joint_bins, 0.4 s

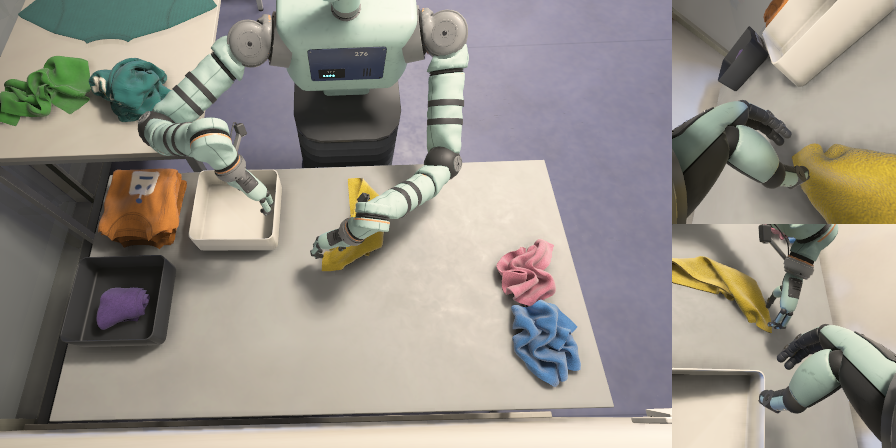R joints 55 61 -15 119 124 -121 48, 461 -221 963, -13 -16 -98, 63 75 -21, 39, tips 12 14 104, 18 65 105, 3 66 105. L joints 62 13 -31 81 86 -97 1, 536 -57 822, 0 0 -100, -18 98 0, 39, tips 13 -14 104, 18 -65 105, 4 -65 105. Torso joints 174. Base. Camera 919 -21 1797, -42 -2 -91, 2 100 -3

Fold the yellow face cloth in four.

128 128 128 128 128 128 128 125 128 128 128 128 128 128 128 128 128 131 125 123 113 128 139 112 125 128 128 128 128 128 128 128 128 128 128 128 128 128
